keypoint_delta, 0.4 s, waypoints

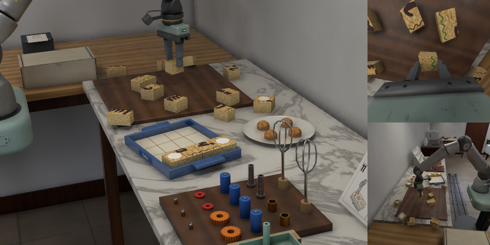R -53 544 1805, 0 100 0, -60 0 80, 43. Base. Camera 1441, -2 38 92, 100 5 0

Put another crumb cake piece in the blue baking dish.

R525499378472500492529500507 B500500500
